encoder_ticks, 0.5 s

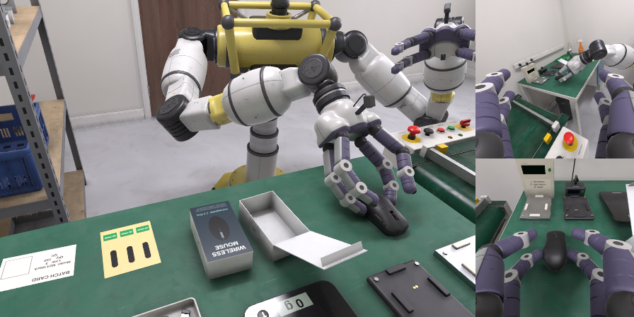R joints 80 8 -57 84 -151 76 -47, 1003 72 851, 80 27 -53, 32 -95 0, 78, tips 29 -52 234, 29 51 235, -29 43 238, -29 -43 239. L joints 31 47 23 140 -102 71 -92, 617 381 1045, 81 -58 -7, -58 -78 -24, 202, tips 29 117 235, 29 -117 234, -29 -117 234, -29 117 234. Torso joints 310. Camera 1550 -309 1306, -84 9 -54, 9 100 3
2955,2135,1403,3006,331,2914,1508,78,29,-52,234,29,51,235,-29,43,238,-29,-43,239,2405,2585,2308,3646,892,2851,1005,202,29,117,235,29,-117,234,-29,-117,234,-29,117,234,310

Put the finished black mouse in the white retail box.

3031,2125,1435,2931,441,2975,1437,78,29,-52,234,29,52,235,-29,27,235,-29,-27,235,2404,2585,2309,3645,892,2851,1004,202,29,117,235,29,-117,234,-29,-117,234,-29,117,234,311
